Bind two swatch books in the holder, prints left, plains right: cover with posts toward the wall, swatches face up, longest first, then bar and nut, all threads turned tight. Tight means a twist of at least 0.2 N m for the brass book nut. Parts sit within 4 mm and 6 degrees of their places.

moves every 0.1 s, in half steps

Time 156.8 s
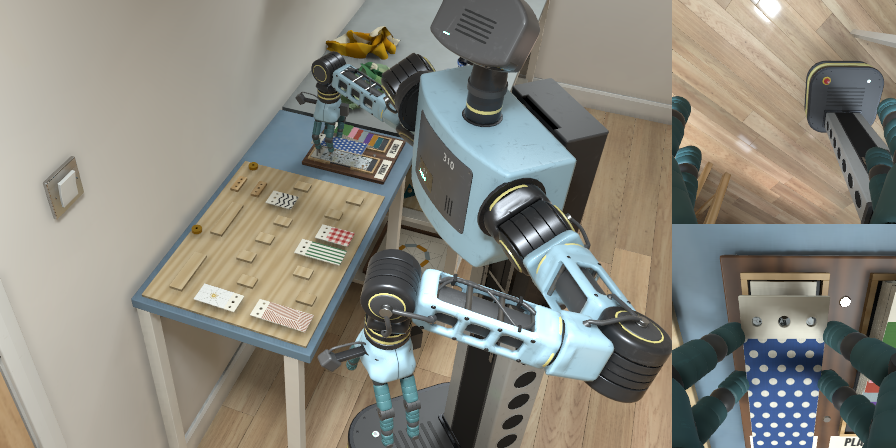C542 R502806672501600500536500593045t518470630i519531631m481530631r481469631e554757618 L517724408500600500466500594112t519566631i519434631m481434631r481566631e590689400

R503506501
R503512501502500499500
R500516500
R500512500
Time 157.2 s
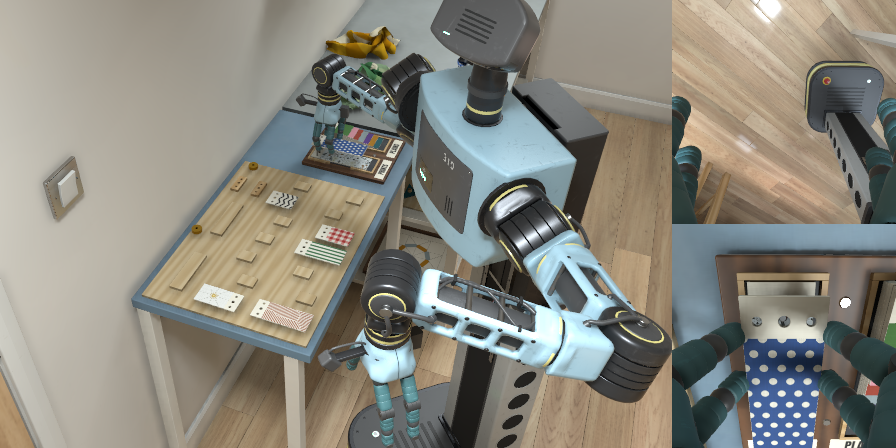C542 R502808672501600501536499593045t518470630i519531631m481530631r481469631e555757618 L517724408500600500466500594112t519566631i519434631m481434631r481566631e590689400

hold
hold
hold
R502504499
R502512499
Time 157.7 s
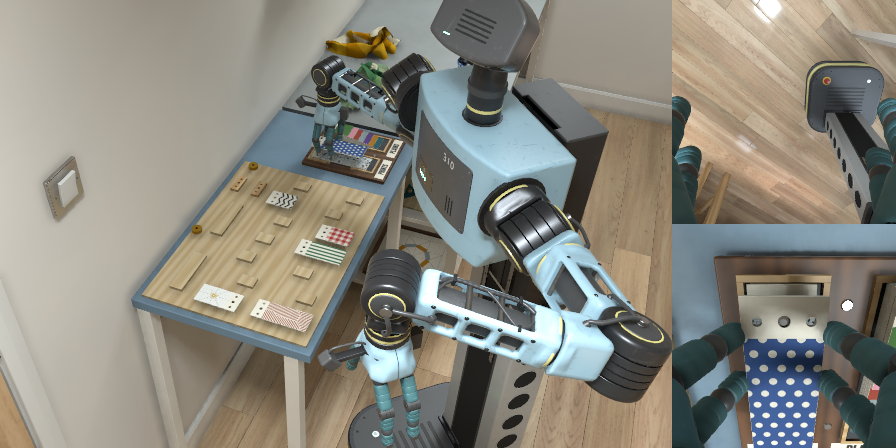C542 R502809672501600501536499593045t518470630i519531631m481530631r481469631e554757618 L517724408500600500466500594112t519566631i519434631m481434631r481566631e590689400

R502522499
R503530501
R501528502
R501522502t500509498i500484496m500484496r500514497
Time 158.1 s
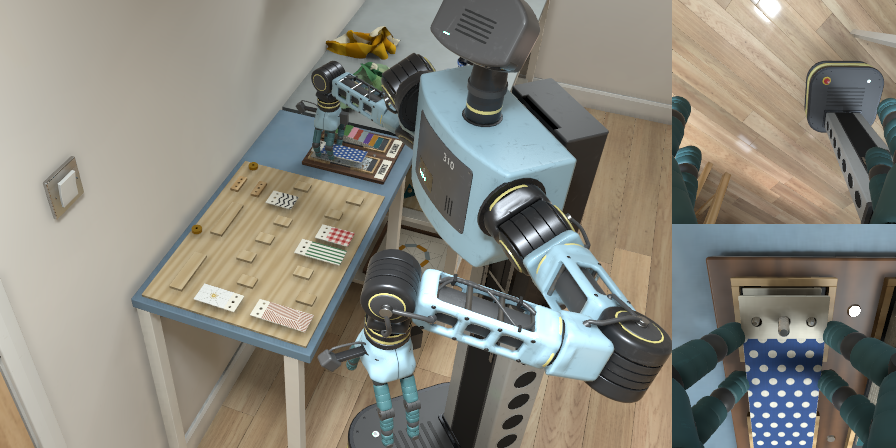C542 R502813672501600501536499593045t518470630i519531631m481530631r481469631e554758617 L517724408500600500466500594112t519566631i519434631m481434631r481566631e590689400

R500512500t500503499i500495499m500494499r500505499
Rt500499500i500501500m500501500r500499500
R502502499t500497500i500503500m500503500r500497500
Rt500495500i500505500m500505500r500495500
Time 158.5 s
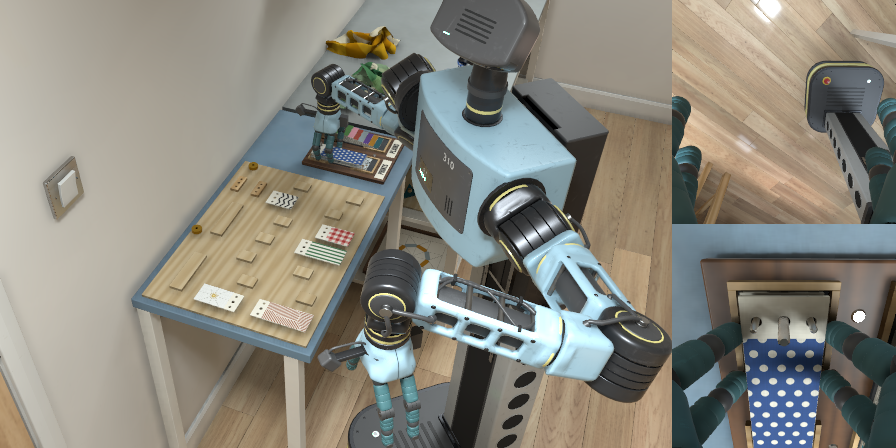C542 R502815672501600501536499593050t518467630i519533631m481532631r481467631e554758617 L517724408500600500466500594112t519566631i519434631m481434631r481566631e590689400

Rr500496500
Rt500498500m500504500r500498500
hold
Rt500499500
Rt500499501
Rr500499500
hold
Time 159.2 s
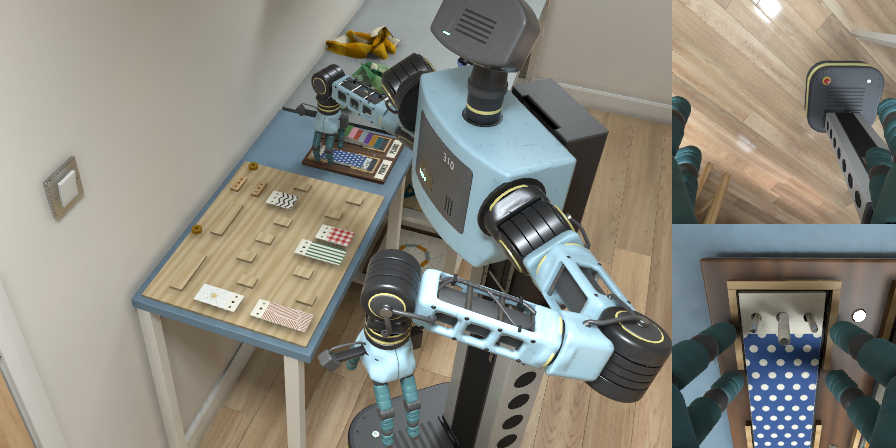C542 R502815672501600501536499593058t518463631i519536631m481537631r481463631e554758617 L517724408500600500466500594112t519566631i519434631m481434631r481566631e590689400

hold
R500490500
R502480499t500498500i500503500m500503500r500497500
R500460496
R499448487
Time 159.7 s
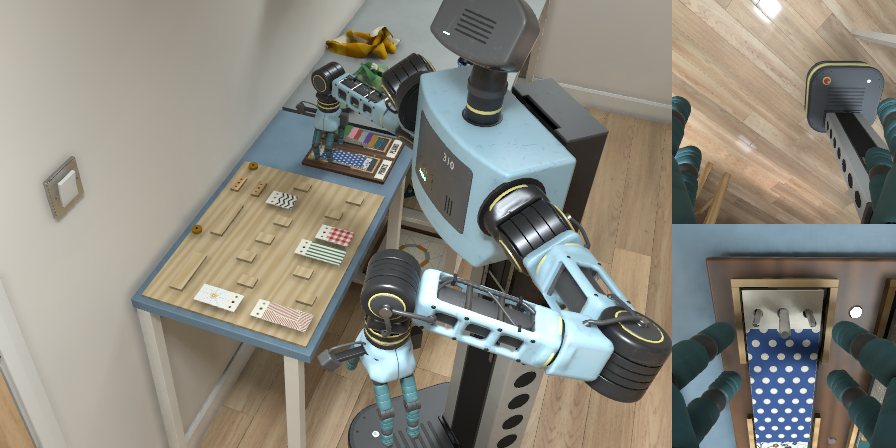C542 R502812672501600501535498593061t518462631i519538631m481539631r481461631e554758617 L517724408500600500466500594112t519566631i519434631m481434631r481566631e590689400

R493448465
R489458437
R480476401
R476488373e523526448
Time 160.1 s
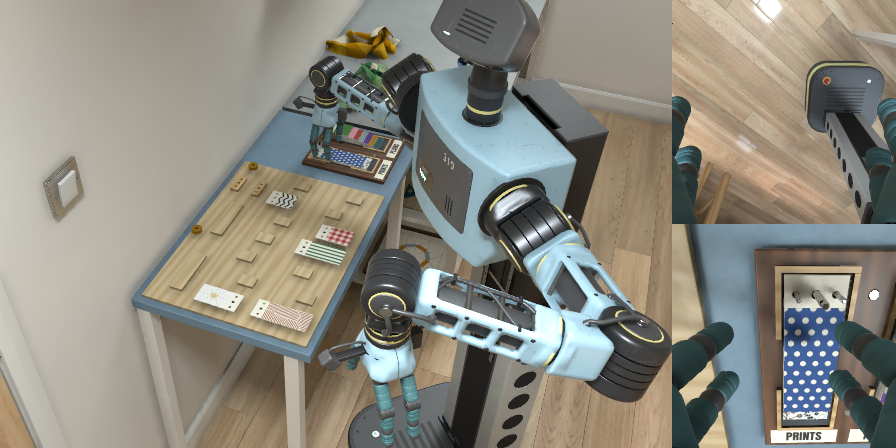C542 R500804664501600502536498593062t518461631i519539631m481539631r481460631e557759613 L517724409500600500466500594112t519566631i519434631m481434631r481566631e590689400

R470498351e521528440
R468500343
R467500337496500500500
R467500337
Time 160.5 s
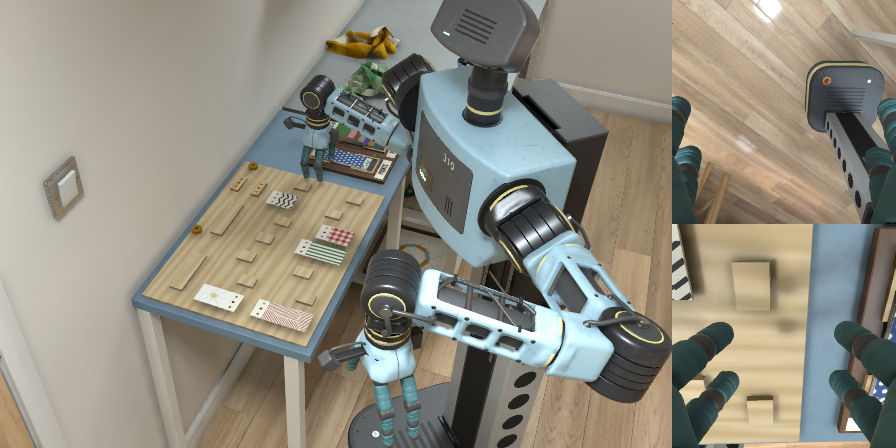C542 R494804638501600502536497593062t518461631i519539631m481539631r481460631e560764603 L517724408500600500466500594112t519566631i519434631m481434631r481566631e590689400

R467500337
R467500337
R466500335497502502500e491518440
R466500335
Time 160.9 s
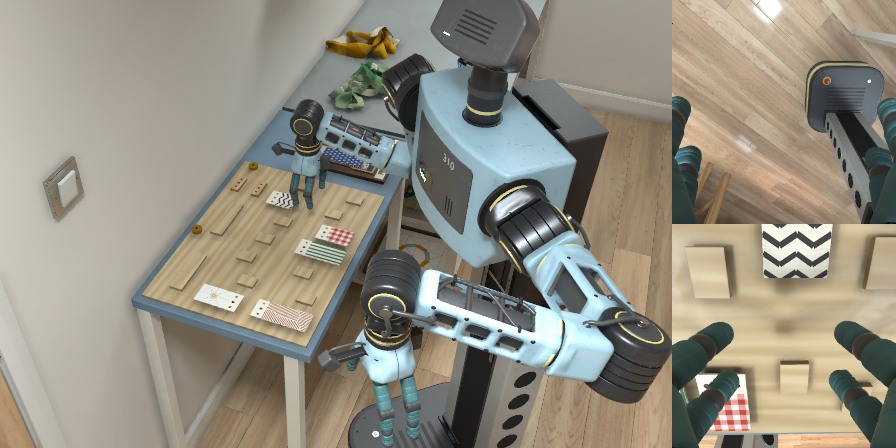C542 R488804611501600502536498593062t518461631i519539631m481539631r481460631e559768592 L517724408500600500466500594112t519566631i519434631m481434631r481566631e590689400

R467500337
R467500337
R467498337
R465498338e461510440
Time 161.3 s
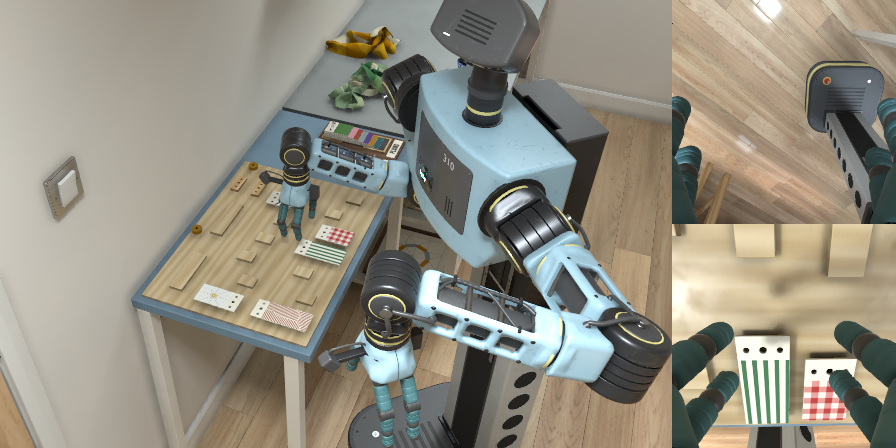C542 R482804584501600501536498593062t518461631i519539631m481539631r481460631e555770582 L517724408500600500466500594112t519566631i519434631m481434631r481566631e590689400

R466498340e458508439
R467500339e455504434
R467500339497500502500e454500427
R467498342e446498439
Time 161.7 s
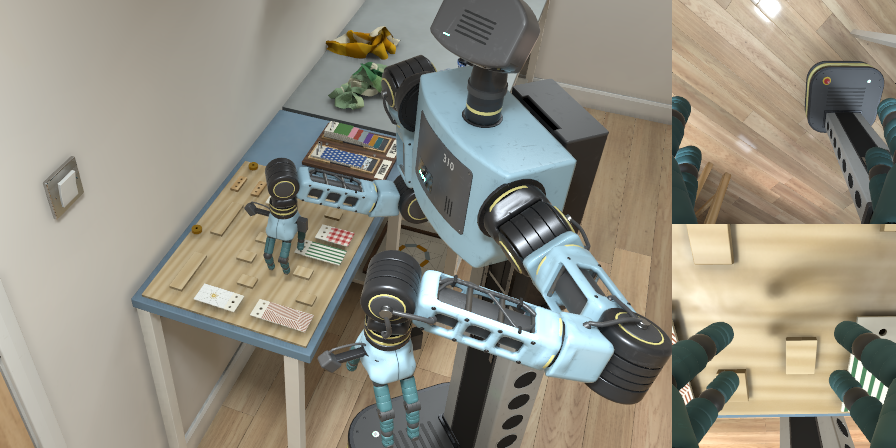C542 R476804557501600501536499593062t518461631i519539631m481539631r481460631e547771571 L517724408500600500466500594112t519566631i519434631m481434631r481566631e590690400

R470502356e445496453
R474510374e445496469
R483524406e457498485
R488534435e471498494
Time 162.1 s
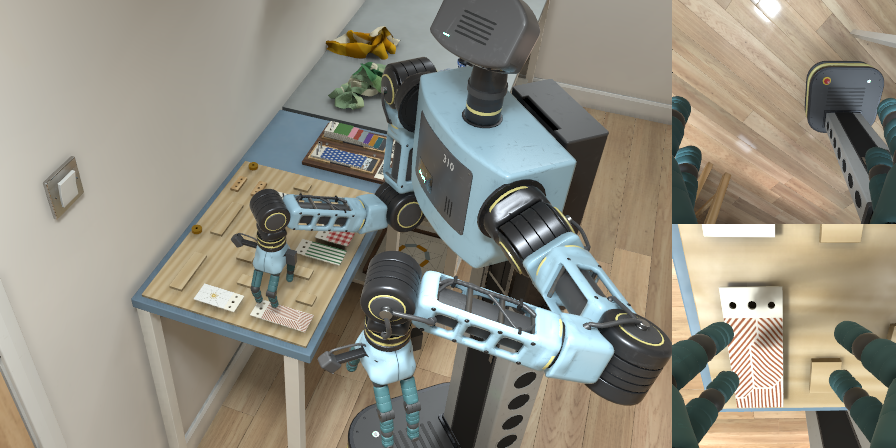C542 R471806534500600501536499593062t518461631i519539631m481540631r481460631e538771564 L517724408500600500466500594112t519566631i519434631m481434631r481566631e590690400

R494534466
R497528486
hold
hold
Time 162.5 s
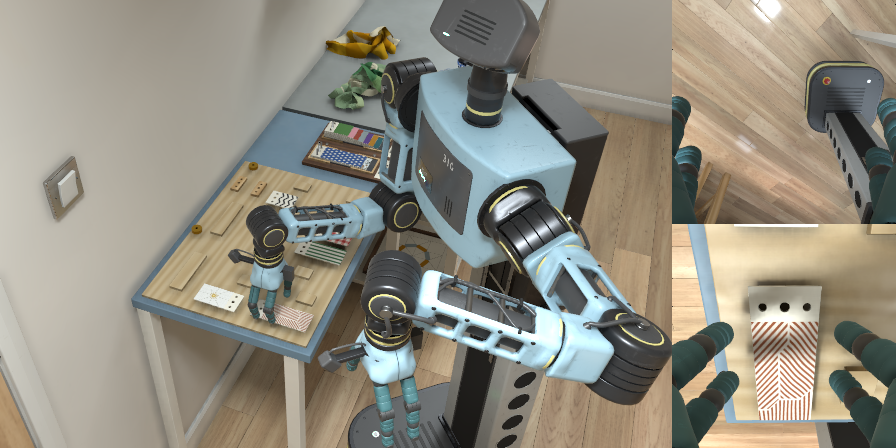C542 R470810529500600501536499593062t518461631i519539631m481540631r481460631e536770564 L517724408500600500466500594112t519566631i519434631m481434631r481566631e590690400

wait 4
R502500503
R500500504
hold
R500500504
hold
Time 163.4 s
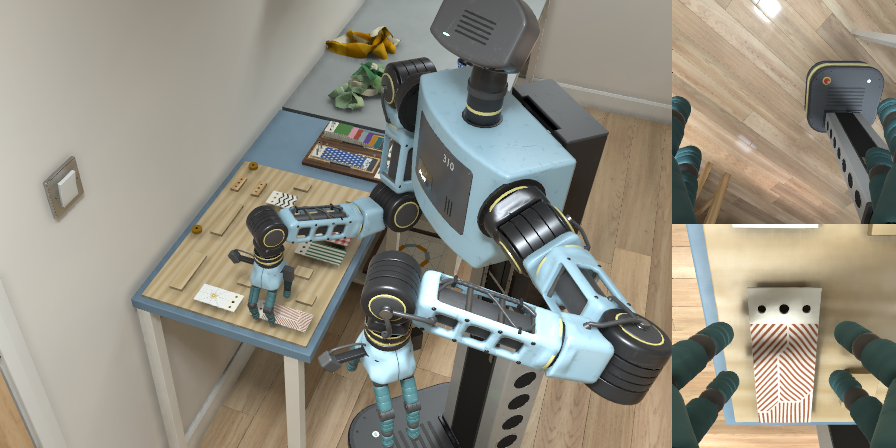C542 R470811530500600500536500593062t518461631i519539631m481540631r481460631e537770564 L517724408500600500466500594112t519566631i519434631m481434631r481566631e590690400

hold
R502506503t500502500i500496500m500496500r500504500
R502516503t500507499i500489499m500489499r500511499
R502526503t500503500i500495500m500495500r500505500
R501530502t500499500i500502500m500501500r500499500
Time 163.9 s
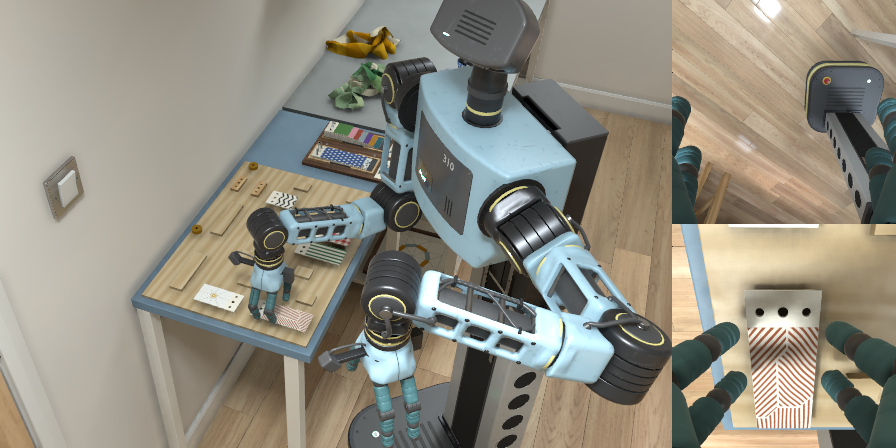C542 R470813530500600500536500593051t518465631i519532630m481533631r481467630e537771565 L517724408500600500466500594112t519566631i519434631m481434631r481566631e590690400

R501528502
R501520502
hold
R502504503
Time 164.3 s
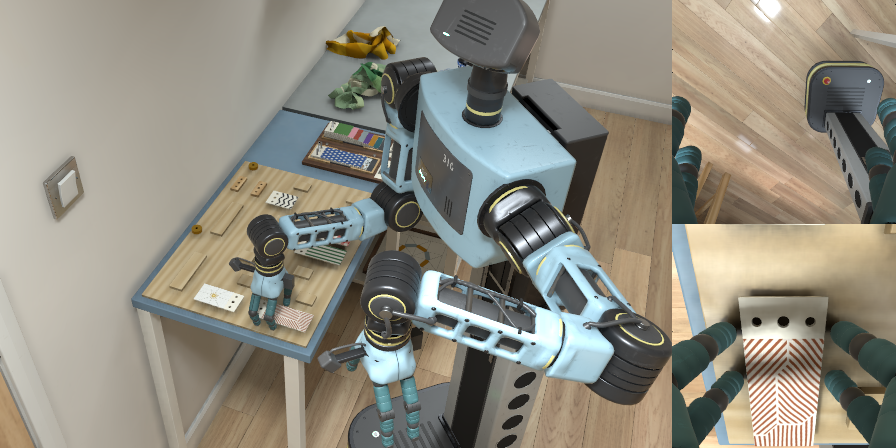C542 R470817530500600500536500593058t518463631i519537631m481536631r481464631e537771565 L517724408500600500466500594112t519566631i519434631m481434631r481566631e590690400

hold
Rt500505500i500495500m500495500r500505500
hold
Rt500505500i500495500m500495500
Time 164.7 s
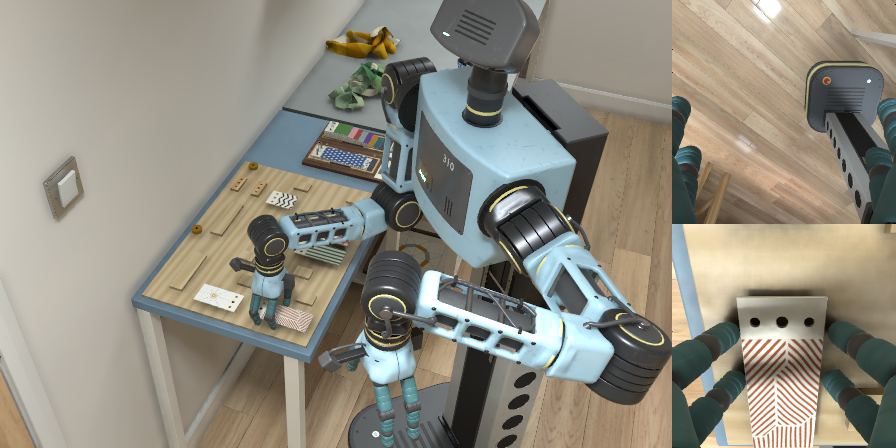C542 R470817530500600500536500593055t518465631i519535631m481535631r481465631e538771565 L517724408500600500466500594112t519566631i519434631m481434631r481566631e590690400

R501500502t500505500i500495500m500495500r500505500
Rt500505500i500495500m500495500r500500501
Rt500502500i500497500m500497500r500503500
Rt500507498i500489498m500489498r500511498
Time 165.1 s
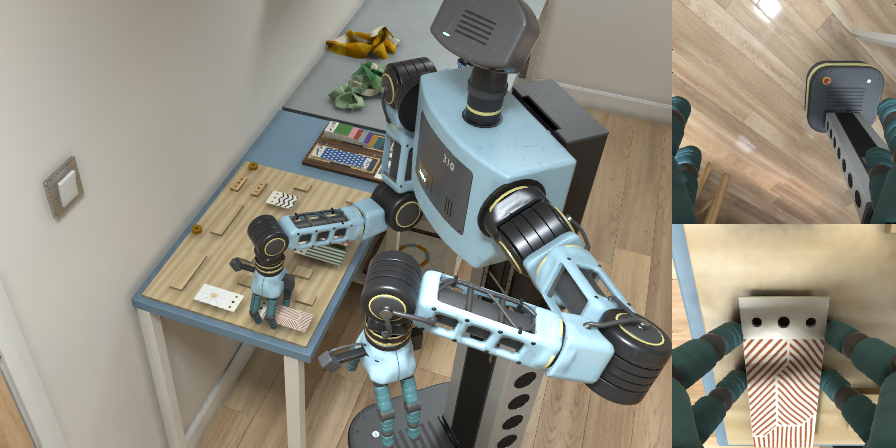C542 R470817530500600500536500593048t518468631i519532631m481532631r481467631e538771565 L517724408500600500466500594112t519566631i519434631m481434631r481566631e590690400

R501500502t500512497i500482496m500482496r500520496
Rt500513497i500479495m500479495r500521495
Rm500479494
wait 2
R501490502m500479495r500519495
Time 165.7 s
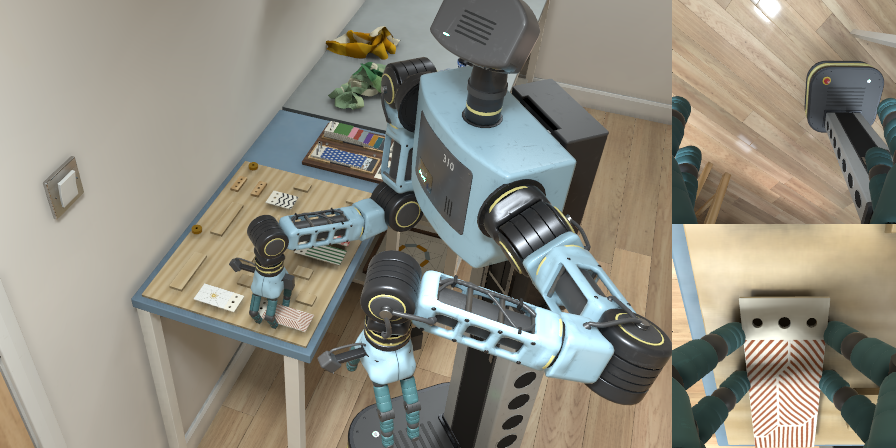C542 R470817530500600500536500593046t518470630i519531631m481531631r481470631e538771565 L517724408500600500466500594112t519566631i519434631m481434631r481566631e590690400

R502478503
R503458514
R507444528
R513438555
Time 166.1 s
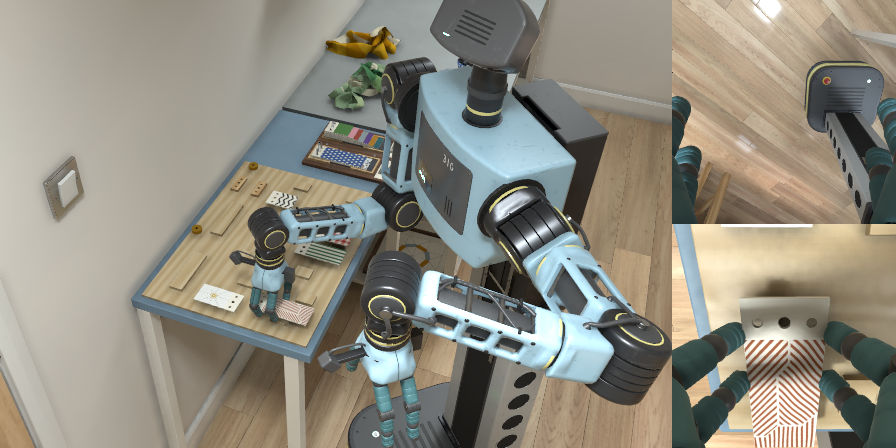C542 R470811531500600500537500593046t518470630i519531631m481531631r481470631e538771565 L517724408500600500466500594112t519566631i519434631m481434631r481566631e590690400

R517444582e514506540
R524462615e527508559
R528480638e537506573
R534492651e549500578
